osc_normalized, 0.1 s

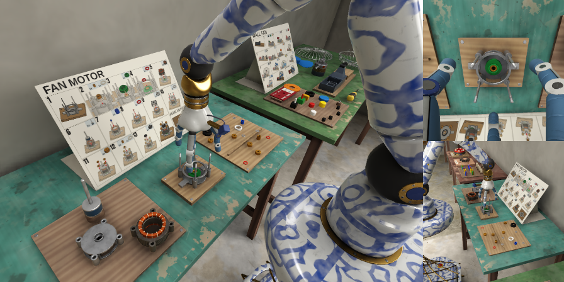R 460 138 109, -3 -1 -100, 33 94 -2, 118, tips 0 -68 151, 57 33 151, -58 34 151. Base. Camera 65 449 542, 58 -54 -62, -63 -77 8

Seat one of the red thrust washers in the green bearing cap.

[0.000, 0.000, 0.000, 0.000, 0.000, 0.000, -1.00, 0.000, -0.009, -0.001, 0.000, 0.000, 0.000, -0.001, -0.002, -0.006, 0.000, 0.000, 0.000]
